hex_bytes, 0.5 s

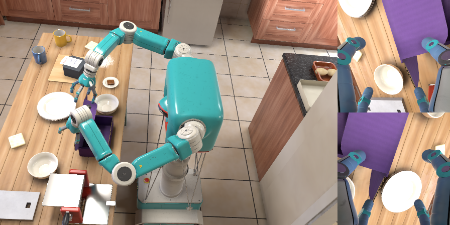R -309 1205 1089, -29 90 -33, -90 -14 41, 105, tips 0 -59 123, 60 0 123, 0 59 123, -59 0 124. L -312 1200 876, -31 89 32, 90 16 41, 106, tips 0 59 123, 60 0 123, 0 -60 123, -60 0 123. Base. Camera 2329, 8 76 64, 99 -11 0

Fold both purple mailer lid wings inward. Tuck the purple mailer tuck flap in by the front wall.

8C17E584386F8264673058008008008008008008008008008008008008C3823837776828BA429E800800800800800800800800800800800800800800800
